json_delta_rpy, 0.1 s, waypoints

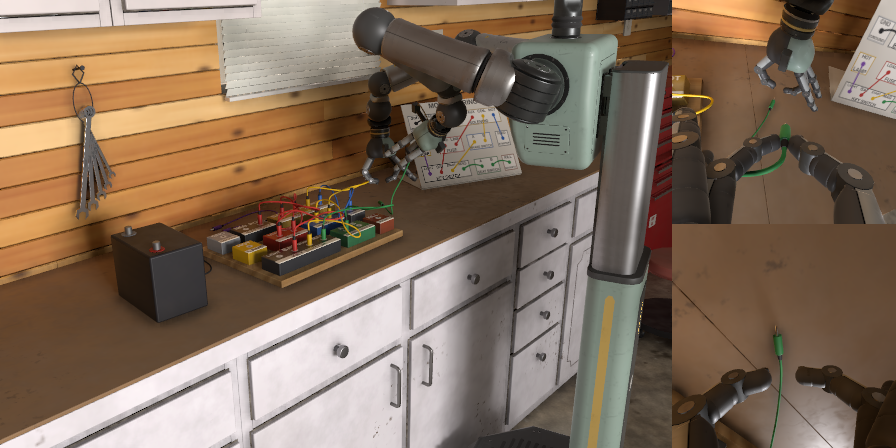R 619 -226 71, -6 1 -100, -71 -71 3, 20, tips 0 -20 129, 23 102 129, 0 18 130, -23 99 133. L 461 -115 212, 62 -51 -60, -51 -84 19, 5, tips 0 13 144, 23 -87 141, 0 -10 146, -23 -78 145. Base. Camera -264 1609 658, 47 -82 -33, -87 -49 -2

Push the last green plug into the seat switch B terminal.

{"right": {"position": {"x": 5.7, "y": -1.2, "z": -13.0}, "rotation": {"roll": -4.5, "pitch": 0.8, "yaw": 0.8}, "thumb": {"thumb_x": 0.0, "thumb_y": 0.4, "thumb_z": -0.3}, "index": {"index_x": 0.0, "index_y": -0.8, "index_z": 0.7}, "middle": {"middle_x": 0.0, "middle_y": 0.6, "middle_z": 0.1}, "ring": {"ring_x": 0.0, "ring_y": 4.1, "ring_z": -4.0}}, "left": {"position": {"x": -0.6, "y": -0.8, "z": 0.8}, "grip": 0.00, "thumb": {"thumb_x": 0.0, "thumb_y": -23.1, "thumb_z": -13.0}, "index": {"index_x": 0.0, "index_y": -1.5, "index_z": -0.7}, "middle": {"middle_x": 0.0, "middle_y": 32.6, "middle_z": -21.3}, "ring": {"ring_x": 0.0, "ring_y": 0.1, "ring_z": 0.1}}, "base": {"forward": 0.2, "left": -0.1, "turn_left": 0.0}}
